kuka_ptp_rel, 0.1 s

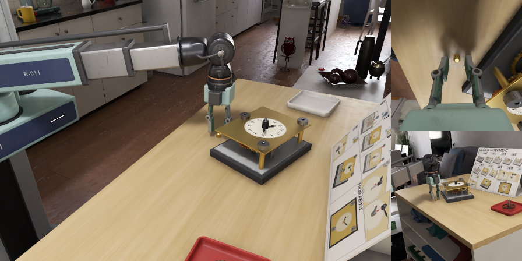R joints -26 96 102 102 0 -96 -71, 642 294 31, 0 0 -100, 99 13 0, 32. Torso joints 558. Base. Camera 996 -444 489, -44 75 -50, 87 50 -1

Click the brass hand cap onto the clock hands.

PTP_REL {A1 0.00, A2 -0.17, A3 0.0, A4 0.0, A5 0.00, A6 0.17, A7 0.00}
